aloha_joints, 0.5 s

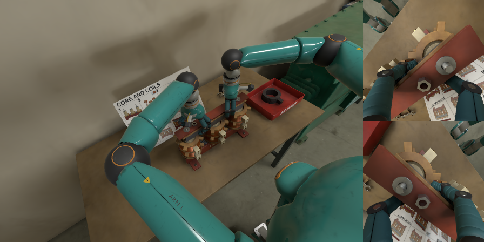R joints 100 47 -71 88 94 -93 -75, 513 -101 192, -4 -1 -100, -74 68 2, 50, tips 0 -35 145, 12 23 146, -12 43 146. L joints 107 46 -81 86 101 -87 -75, 512 84 193, -6 1 -100, 73 68 -4, 51, tips 0 38 145, 12 -20 147, -12 -42 147. Torso joints 451. Base. Camera 153 271 755, 60 -22 -77, -52 -84 -16
[1.868, 0.804, -1.412, 1.505, 1.765, -1.521, -1.301, 0.41, 0.000, 0.038, 0.145, 0.012, -0.020, 0.147, -0.012, -0.042, 0.147, 1.742, 0.822, -1.233, 1.539, 1.645, -1.631, -1.306, 0.40, 0.000, -0.035, 0.145, 0.012, 0.023, 0.146, -0.012, 0.043, 0.146, 0.451, 0.000, 0.000, 0.000]

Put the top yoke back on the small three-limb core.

[1.872, 0.801, -1.409, 1.505, 1.766, -1.536, -1.306, 0.50, 0.000, 0.045, 0.145, 0.012, -0.030, 0.147, -0.012, -0.049, 0.147, 1.757, 0.824, -1.250, 1.541, 1.657, -1.628, -1.332, 0.49, 0.000, -0.042, 0.145, 0.012, 0.032, 0.146, -0.012, 0.050, 0.147, 0.451, 0.000, 0.000, 0.000]
